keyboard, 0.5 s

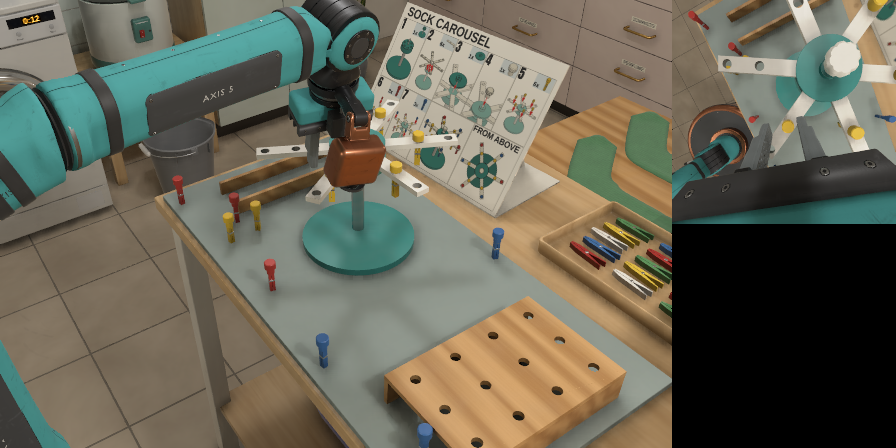R -29 559 904, -9 97 23, 93 0 38, 35. Camera 807, -2 61 79, 100 3 0

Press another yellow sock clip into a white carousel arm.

> a59 r2 w21 k2 q39 l1
